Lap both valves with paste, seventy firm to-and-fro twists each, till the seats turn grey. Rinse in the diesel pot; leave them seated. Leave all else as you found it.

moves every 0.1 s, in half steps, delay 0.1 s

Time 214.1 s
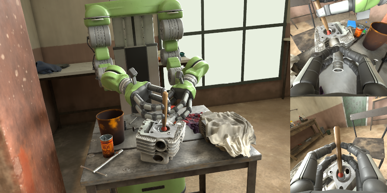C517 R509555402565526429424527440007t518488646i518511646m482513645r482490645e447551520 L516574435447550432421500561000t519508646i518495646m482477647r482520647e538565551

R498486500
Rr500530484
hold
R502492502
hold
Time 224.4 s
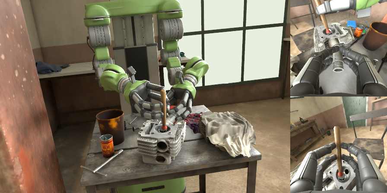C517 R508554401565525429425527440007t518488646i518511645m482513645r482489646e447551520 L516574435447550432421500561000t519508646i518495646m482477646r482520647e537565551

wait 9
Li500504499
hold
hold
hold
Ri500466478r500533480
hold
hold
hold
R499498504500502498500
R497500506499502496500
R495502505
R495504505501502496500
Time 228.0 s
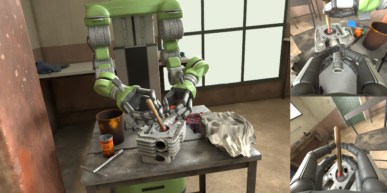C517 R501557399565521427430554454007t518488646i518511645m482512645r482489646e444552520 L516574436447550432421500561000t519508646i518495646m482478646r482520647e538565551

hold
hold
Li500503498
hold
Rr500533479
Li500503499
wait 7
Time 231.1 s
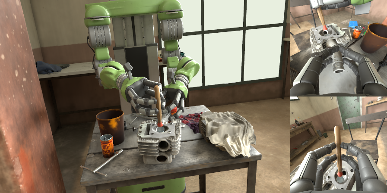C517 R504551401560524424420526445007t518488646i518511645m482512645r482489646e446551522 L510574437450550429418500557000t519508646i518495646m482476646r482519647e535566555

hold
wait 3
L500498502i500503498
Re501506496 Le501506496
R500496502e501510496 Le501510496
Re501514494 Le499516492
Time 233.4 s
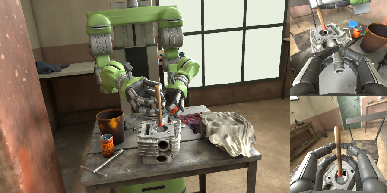C517 R504551401560524424420526445007t518488646i518511645m482512645r482489646e447559520 L510574437450550429418500558000t519508646i518495646m482477646r482520647e536575551

R500500502
hold
hold
Li500504499
hold
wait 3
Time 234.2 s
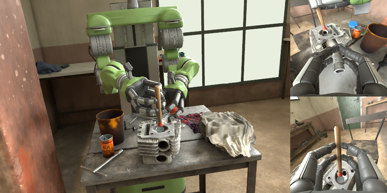C517 R504551401560524424420526445007t518488646i518511645m482512645r482489646e447559520 L509574437450550429418500558000t519508646i518495646m482477646r482520647e536576551

hold
L500498502
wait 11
Ri500466479m500464478r500535477
hold
hold
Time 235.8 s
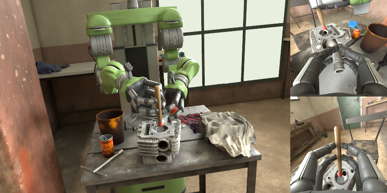C517 R505551401560524424420526445007t518488646i518511645m482512645r482489646e447559520 L510574437450550429418500558000t519508646i518495646m482477646r482520647e536576551

hold
hold
hold
hold
hold
hold
hold
hold
Li500503498
hold
hold
Li500503499
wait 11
Li500504498
hold
hold
Li500504499
hold
hold
hold
hold
hold
R497514510502500500500e497516504 Le501512494
R496528516
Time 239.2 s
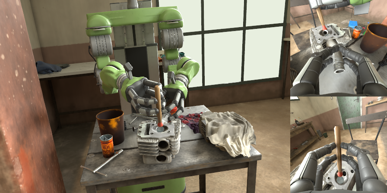C517 R504551402560524424420526445007t518488646i518511645m482512645r482489646e447559520 L510574437450550429418500558000t519508646i518495646m482477646r482520647e536576551

R496524512
R499508508500500498500
R499508506
R499508504
R499504504
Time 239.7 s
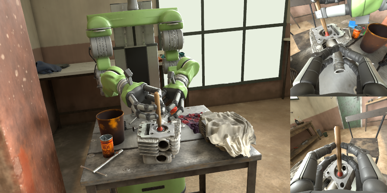C517 R504556404560525424420527446007t518488646i518511645m482512645r482489646e446563523 L510574437450550429418500558000t519508646i518495646m482477646r482520647e536577550

hold
hold
hold
Li500503498
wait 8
L500500500
hold
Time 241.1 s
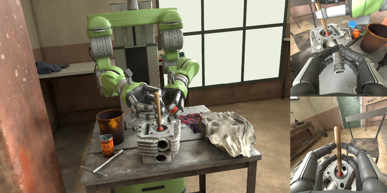C517 R504556404560524424420527446007t518488646i518511646m482513645r482489646e446563523 L509574437450550429418500558000t519508646i518495646m482478646r482520647e536577550

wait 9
Li500504499
hold
hold
hold
hold
hold
hold
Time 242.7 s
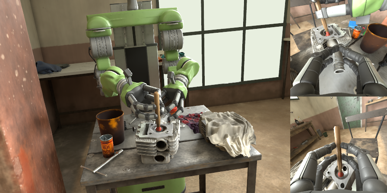C517 R503556404560524424420526446007t518488646i518511646m482513646r482490645e446563523 L509574437450550429418500558000t519508646i518495646m482477646r482520647e536577550

hold
hold
R504506503
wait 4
Li500503498
Lt500502500i500498500r500495499
Lt500509501i500490501m500504500r500497500
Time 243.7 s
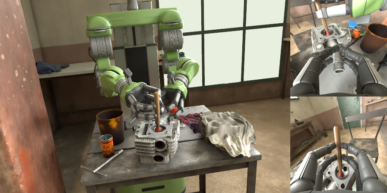C517 R503556404560524424420526446007t518488646i518511646m482513646r482490645e446563523 L509574437450550429418500558000t519508646i518495646m482477646r482520647e536577550

Lt500513501i500484501r500498500
hold
Li500492500m500504500
Lt500501500m500505500r500497499
Lr500496499
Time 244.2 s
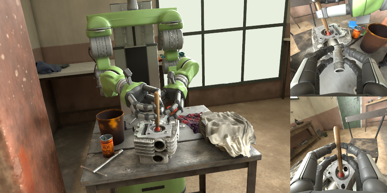C517 R503556404560524424420526446007t518488646i518511646m482514646r482491645e446563523 L509574437450550429418500558025t519521647i518480647m482478647r482521648e536577550

Lm500506499r500496498
Lt500499500i500501500m500506498r500495498
Lm500506498r500494498
Rr500532479 Lt500499500m500506498
Li500501500m500506498r500493498
Lr500492498
R502506502502502498500 Lm500507498
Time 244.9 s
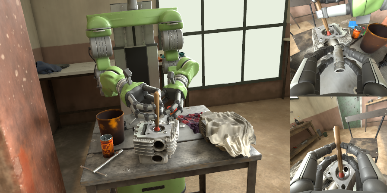C517 R503556404560525424420526446007t518488646i518511646m482514646r482491644e446563523 L509574437450550429418500558023t519519647i518481647m482479647r482522647e536577550

R499506504500506500500 Lr500491497
R497506504500506500500 Lr500490497
R495506503502506500500 Lm500507497
R495506503502508500500 Lm500508497r500490497
R495506503500508500500m500462477 Lr500489497
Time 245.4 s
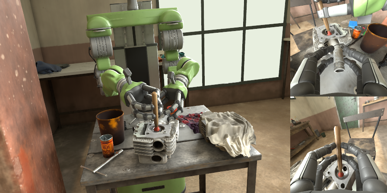C517 R502556404556525421418525449007t518488645i518512646m482513646r482490645e446563524 L509574437450550429418500558022t519519647i518481647m482479647r482521647e536577550

Lm500509497
R498506502 Lr500489497
Lm500510497
Lr500489497
Lm500511497r500488497
Lr500488496
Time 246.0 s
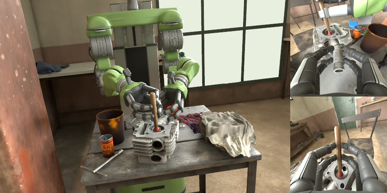C517 R501556404554525420416525452007t518489645i518512646m482513646r482490645e446563525 L509574437450550429418500558022t519519647i518481647m482479647r482521647e536577550

Lm500511496
Lm500512496r500488496
hold
Lm500513496r500487496
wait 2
Lm500514496
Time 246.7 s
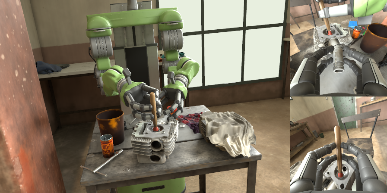C517 R501556404554525420416525452007t518488645i518512646m482513646r482490645e446563525 L509574437450550429418500558022t519519647i518481647m482479647r482520647e536577550

Lm500514495
R502506502500496498500t500525486i500465477 Lm500515495r500486496
R500508500501484494500
R500508500499472490500 Lr500486495
R498508500500468486500 Lm500516495
R498508500498468486500 Lm500516494r500485495
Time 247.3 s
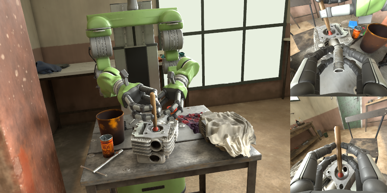C517 R501556404563522426423528443007t518488645i518512646m482513646r482490645e445564523 L509574437450550429418500558022t519519647i518481647m482479647r482520647e536577550

R500508500498468486500
R500508500498466486500 Lm500516494
R500508498498466488500
R502506500499476490500 Lm500517494r500484495
R506506503502502500500
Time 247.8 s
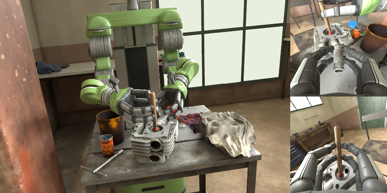C517 R500556404584512448447535423007t519488645i518512646m482513645r482490645e441564512 L509574437450550429418500558022t519519647i518481647m482479647r482520647e536577550

R507504505503524510500
R509504507502534514500 Lr500483494
R507506507502536514500m500463477r500532480 Lm500518493
R507506505502538514500
R509506505502538514500
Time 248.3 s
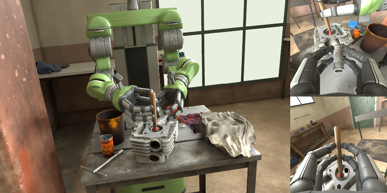C517 R501556404573519434432532434007t519488645i518512646m482513646r482490644e443565519 L509574437450550429418500558022t519519647i518481647m482479647r482520647e536577550

R509506505502538514500 Lm500519493
R508506503502538514500e523498523 Lr500482494
R508506503502538514500e524500515
R510506503502538514500e527498508
R510506503502538514500 Lm500520492
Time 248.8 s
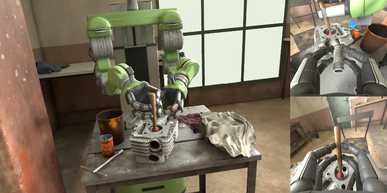C517 R501556404543528414410521462007t519488645i518512646m482513646r482490644e448563526 L509574437450550429418500558022t519519647i518481647m482479647r482520647e536578550

R508506503502540512500
R508506501502540512500
R506506501503530510500 Lr500481494
R504506503500502500500i500464477r500531481 Lm500521492r500481493
R500506502499476490500
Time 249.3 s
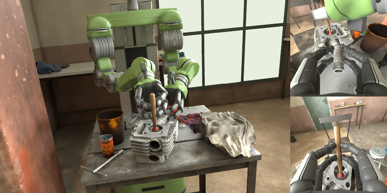C517 R501556404510533406401509493007t518488645i518511646m482513646r482490644e457560525 L509574437450550429418500558022t519519647i518481647m482479647r482520647e536578550

R496506501498464484500
R496508501498462484500 Lm500521491
R496508501498464484500 Lr500480493
R498508500498464484500 Lm500522491
R498508500498462484500
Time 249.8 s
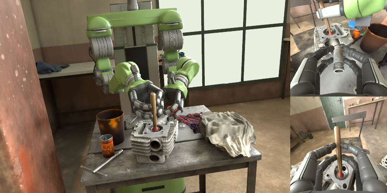C517 R501556404539529413408520465007t518488645i518511646m482513646r482490644e449562527 L509574437450550429418500558022t519519647i518481647m482480647r482520647e536578550

R498508500498462484500
R498508500498462484500 Lr500479493
R498508498498462484500 Lm500522491
R500508498498462484500 Lr500479492
R500508498498462484500
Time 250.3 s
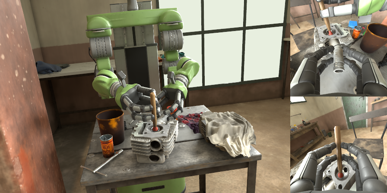C517 R501556404570520431429531437007t519488645i518512646m482513645r482490644e443564520 L509574437450550429418500558022t519519647i518481647m482480647r482521647e536578550

R500508498498462484500 Lm500523491r500478492
R500506500498472488500e488508456 Le500498500
R504506503500498500500
R505504505501524510500
R507504507502534514500 Lr500477492
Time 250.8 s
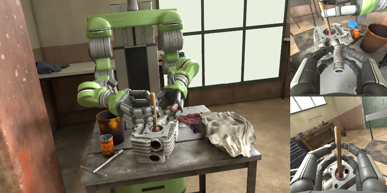C517 R501556404585512449448536422007t519488645i518512646m482513645r482489644e441565511 L509574437450550429418500558022t519519647i518481647m482480647r482521647e536577550

R507504507502538514500 Lr500477491
R507504505502538514500 Lm500523490
R507504505502538514500i500464475r500531482 Lm500524490
R508504503502538514500
R508506503502538514500 Lr500476491
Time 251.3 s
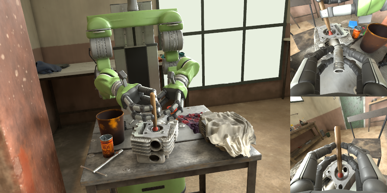C517 R501556404561523425421528445007t519488645i518512646m482513645r482490644e445565523 L509574437450550429418500558022t519519647i518481647m482480647r482520647e536577550

R508506503502538514500
R508504503502538514500
R508506503502538514500
R508506503502538514500
R508506503502538514500 Lm500525490r500475490
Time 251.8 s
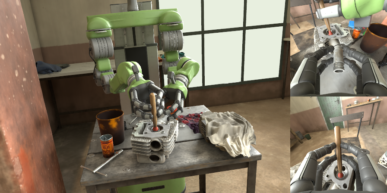C517 R501556404529531409405516475007t519488645i518511646m482513645r482490644e451562526 L509574437450550429418500558022t519519647i518481647m482480647r482520647e536577550

R506504501502534512500
R504504501501520506500 Lm500525489
R502504502500508502500
hold
hold
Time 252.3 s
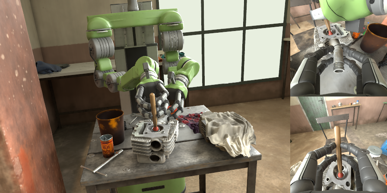C517 R501556404505533406400508497007t518488645i518511646m482513645r482490645e458560524 L510574437450550429418500558022t519519647i518481647m482480647r482520647e536577550

R500506500501486492500 Lr500474490
R498506500500470488500 Lm500526489
R496506501498462484500 Lr500474489
R496506501498462484500m500462476r500531483
R496506501498462484500
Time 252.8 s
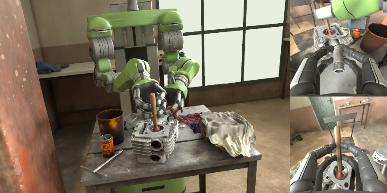C517 R501556404524532408403515480007t519488645i518511646m482513645r482490645e453561526 L509574437450550429418500558022t519519647i518481647m482480647r482520647e536577550

R496506499498462484500
R498508500498464484500 Lr500473489
R498508500498464484500
R498506500498462484500 Lm500527489
R498506500498462486500
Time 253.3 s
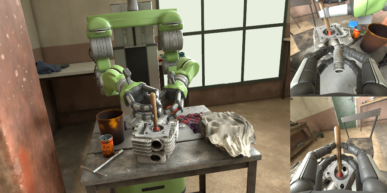C517 R501556404557525422418527449007t519488645i518511646m482513645r482489645e446563524 L509574437450550429418500558022t519519647i518481647m482480647r482520647e536577550

R498508500498462484500 Lm500527488
R498508498498462484500 Lr500472488
R498508498498462484500
R500506500498466486500
R502504502498492498500
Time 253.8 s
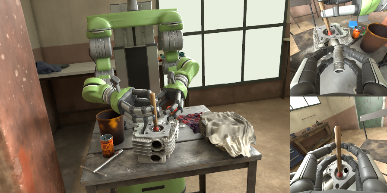C517 R501556404583513446445535424007t519488645i518511646m482512645r482489645e441564513 L509574437450550429418500558022t519519647i518481647m482480647r482520647e536577550

R505504505501520508500
R507504507502534512500 Lm500527488
R507504507502536514500
R507504505504538515500 Lm500528488r500471488
R507504505504538515500 Lr500471487
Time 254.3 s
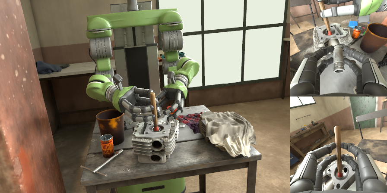C517 R501556404576517437435533431007t519488645i518511646m482512645r482489645e443565519 L509574437450550429418500558022t519519647i518481647m482480647r482520647e536577550

R507504505502538514500
R508504503502538514500
R508504503502538514500
R506504503502538514500
R506504503502538514500 Lr500470487
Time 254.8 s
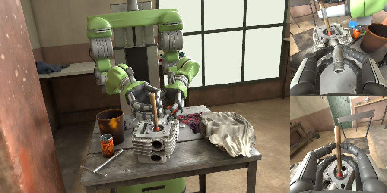C517 R501556404544528415410522461007t519488645i518511646m482512645r482489645e448561527 L510574437450550429418500558022t519519647i518481647m482480647r482520647e536577550

R506504503502538514500
R508506501502538514500
R506504501502534512500 Lm500529487
R502504502502508502500 Lr500470486
R498506502499480492500
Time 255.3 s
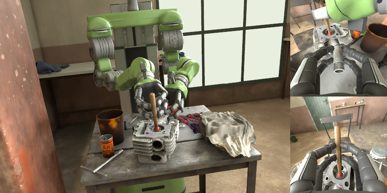C517 R502556404510533406401510493007t519488645i518511646m482512645r482489645e456558525 L510574437450550429418500558022t519519647i518481647m482480647r482520647e536577550

R494506501498466486500
R494506501498464484500
R496506499498462484500
R496506499498462486500 Lr500469486
R496506499498462486500 Lm500530487
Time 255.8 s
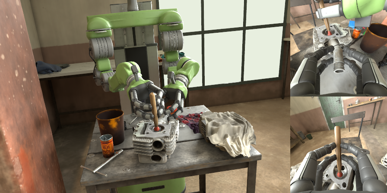C517 R501556404538529412408520467007t519488646i518511645m482512645r482489645e449560527 L510574437450550429418500558022t519519647i518481647m482480647r482520647e536577550

R496506499498462484500
R496506499498462484500
R496506499498462484500
R498506500498462484500 Lr500469485
R498506500498462486500
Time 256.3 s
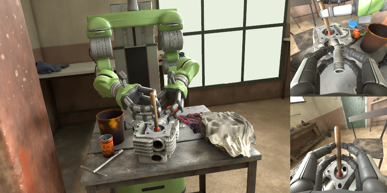C517 R501556404569520430428531438007t519488646i518511645m482512645r482489645e443563521 L510574437450550429418500558022t519519647i518481647m482480647r482520647e536577550

R498506498498462486500 Lm500530486r500468485
R498506498498468486500
R500504502501494496500
R503504505503520508500m500464477r500533481
R505502507502532514500
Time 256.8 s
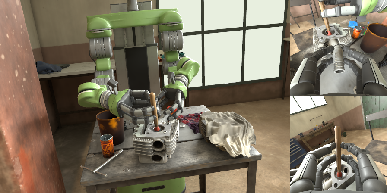C517 R501556404585511449449536422007t519488646i518511645m482512645r482489646e440563511 L510574437450550429418500557022t519519647i518481647m482480646r482520647e536577550

R505504507502536516500 Lm500531486
R505504505502538514500
R505504505502538514500 Lr500467484
R505504505504538515500
R506504503504538517500
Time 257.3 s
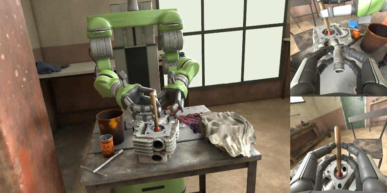C517 R501556404563522425423528444007t519488646i518511645m482512645r482489646e444562523 L510574437450550429418500558022t519519647i518481647m482480647r482520647e536577550

R508504503502536516500
R506504503502538514500
R506504503502538514500
R506504501502538514500
R506506501502538514500 Lm500532486
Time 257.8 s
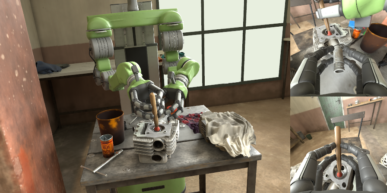C517 R502556404531531410405517474007t519488646i518511645m482512645r482489646e450557528 L510574437450550429418500557022t519519647i518481647m482480647r482520647e536577550

R504504501502536514500
R502504500501524510500
Lr500466483
Lm500532485
hold
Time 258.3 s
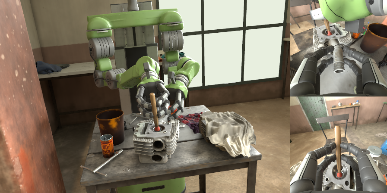C517 R502556404505533406400508497007t519488646i518511645m482512645r482489645e458556525 L510574437450550429418500557022t519519647i518481647m482480647r482520647e536577550

hold
R496506499501486494500e483516504 Le500498498
R494506501500470488500
R494506501498464486500
R494506499498462486500 Lm500533485
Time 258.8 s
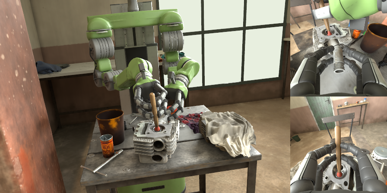C517 R502556404520532408402514483007t519488646i518511645m482512645r482489646e454558526 L510574437450550429418500558022t519519647i518481647m482480647r482520647e536577550

R494506499498462486500
R494506499498462484500
R494506499498462484500
R494506499498462486500 Lm500533484r500465482
R496506499498462486500
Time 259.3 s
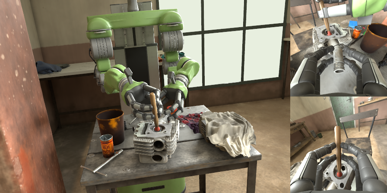C517 R501556404551526418414525455007t519488646i518511645m482512645r482489646e446560526 L510574437450550429418500557022t519519647i518481647m482480647r482520647e536577550

R496506499498462486500
R496506499498462484500
R496506497498462484500
R496506497498462486500
R498506500498466488500i501464476m501464477r501533480
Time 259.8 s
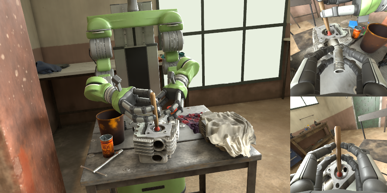C517 R501556404581514443442535426007t519488646i518511645m482512645r482488646e442563516 L510574437450550429418500557022t519519647i518481647m482480647r482520647e536577550

R500504502501492496500
R501504504501520508500
R505502507502534514500 Lm500534484r500464482
R505502507504538515500
R505504505502538514500 Lr500464481
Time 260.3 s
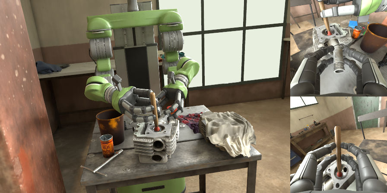C517 R501556404576517437435533431007t519488646i518511645m482512645r482489646e442563517 L510574437450550429418500557022t519519647i518481647m482480647r482520647e536577550

R505504505502536516500
R505504505504536517500
R506504503504538515500
R506504503502538514500
R506504503502538516500
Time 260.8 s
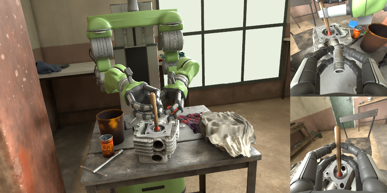C517 R501556404551526418414525455007t519488646i518511645m482512645r482489646e446559527 L510574437450550429418500557022t519519647i518481647m482480647r482520647e536577550

R506504501502538516500
R504504501502538514500
R504504501502538514500 Lm500534483
R504504501502534512500
R500504502502508502500
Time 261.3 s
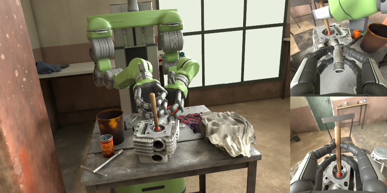C517 R502556404513533406401511490007t519488646i518511645m482512645r482489645e454556527 L510574437450550429418500557022t519519647i518481647m482480647r482520647e536577550

R496506501499480492500 Lm500535483
R494506501498466488500
R494506501498464486500
R494506499498464486500t499525486i501464476m501464478r501534480
R494506499498462486500
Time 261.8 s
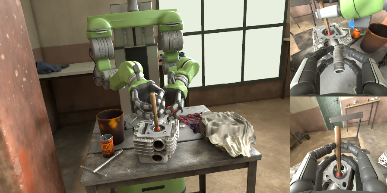C517 R502556404534530411406519470007t519488646i518511645m482512645r482489645e450557528 L510574438450550429418500557022t519519647i518481647m482480646r482520647e536577550

R494506499498462484500
R494506499498462484500
R496506497498462486500
R496506497498462486500
R496506499498462486500
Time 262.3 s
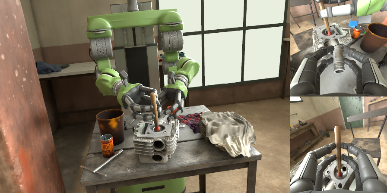C517 R501556404563523426423529443007t518488646i518511645m482512645r482489646e444560524 L510574438450550429418500557022t519519647i518481647m482480646r482520647e536577550

R496506499498462486500
R496506497498462484500
R496506499498466486500
R500504502498492498500
R503504505501520508500
